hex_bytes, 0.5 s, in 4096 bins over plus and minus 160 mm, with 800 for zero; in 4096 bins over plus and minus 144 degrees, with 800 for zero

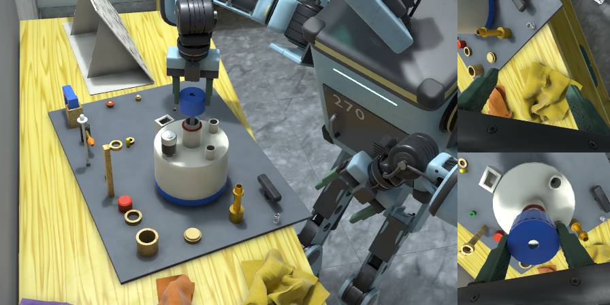R -34 817 1090, 0 100 0, 100 0 -1, 58. L 277 880 849, -46 85 25, 75 53 -40, 90. Base. Camera 1911, 4 67 74, 100 -6 0

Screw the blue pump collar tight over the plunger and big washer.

80080289E8008008008F38008008008008008002E9800800800
